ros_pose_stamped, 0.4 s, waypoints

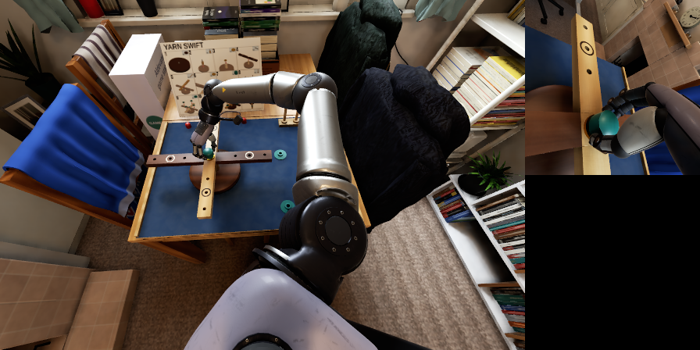R 489 -255 139, 0 1 -100, 3 100 1, 28, tips 14 18 104, 21 58 105, 5 59 105, -8 37 47. Base. Head -52 59. Camera 92 -55 666, 32 -40 -86, -78 -62 0
pose: {position: {x: 0.4891, y: -0.2548, z: 0.1392}, orientation: {x: 0.013, y: 1.000, z: 0.003, w: 0.001}}
gripper: {position: 0.0281}
thumb: {thumb_x: 0.0136, thumb_y: 0.0177, thumb_z: 0.1044}
index: {index_x: 0.0206, index_y: 0.0583, index_z: 0.1048}
middle: {middle_x: 0.0048, middle_y: 0.0586, middle_z: 0.1052}
ring: {ring_x: -0.0082, ring_y: 0.0365, ring_z: 0.0465}
base: {forward: 0.0000, left: 0.0000, turn_left: 0.000}
head: {pan: -0.902, tilt: 1.033}

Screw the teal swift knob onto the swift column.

pose: {position: {x: 0.4894, y: -0.2550, z: 0.1388}, orientation: {x: -0.359, y: 0.933, z: 0.001, w: 0.000}}
gripper: {position: 0.0403}
thumb: {thumb_x: 0.0130, thumb_y: 0.0126, thumb_z: 0.1045}
index: {index_x: 0.0206, index_y: 0.0646, index_z: 0.1050}
middle: {middle_x: 0.0048, middle_y: 0.0660, middle_z: 0.1053}
ring: {ring_x: -0.0082, ring_y: 0.0350, ring_z: 0.0500}
head: {pan: -0.902, tilt: 1.031}
